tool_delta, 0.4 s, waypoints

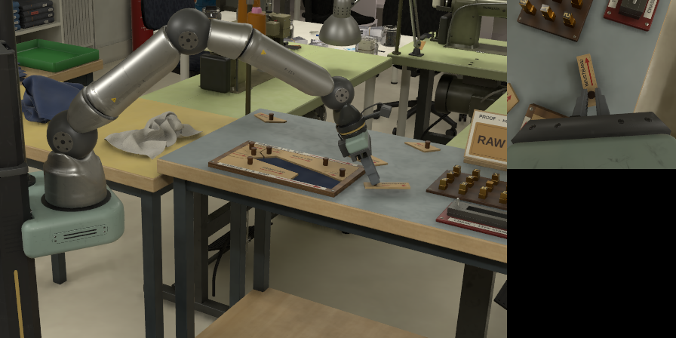R 298 728 1787, 44 90 -5, -11 0 -99, 13. Base. Camera 768, 1 37 93, 100 -2 0

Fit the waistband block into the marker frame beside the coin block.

R450488442488499525487
